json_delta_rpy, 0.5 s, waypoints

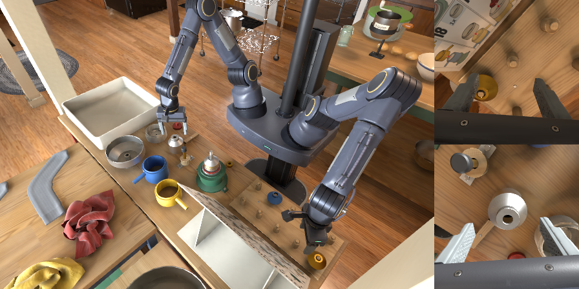R 429 -259 892, 0 0 -100, 71 -71 0, 86. L 437 400 873, 0 0 -100, -77 -64 0, 72. Base. Camera 883 454 1670, -49 -49 -72, -70 71 0

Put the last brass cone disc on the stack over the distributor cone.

{"right": {"position": {"x": 0.0, "y": 0.1, "z": 0.0}}, "left": {"position": {"x": 1.7, "y": 62.5, "z": -13.6}, "rotation": {"roll": 0.2, "pitch": -0.2, "yaw": 0.0}}, "base": {"forward": -0.1, "left": -0.2, "turn_left": 0.0}}
